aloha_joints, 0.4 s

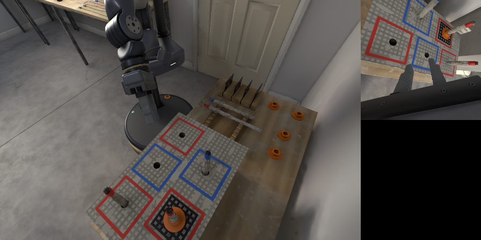R joints 22 27 103 43 12 56, 555 -167 258, 65 -12 -75, 65 -42 63, 34. Torso joints 473. Base. Camera 850 -226 609, -56 27 -79, 50 86 -6
[0.384, 0.474, 1.801, 0.750, 0.203, 0.982, 0.31, 0.473, 0.000, 0.000, 0.000]

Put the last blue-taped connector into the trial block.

[0.169, 0.445, 2.067, 0.500, -0.168, 0.776, 0.31, 0.473, 0.000, 0.000, 0.000]
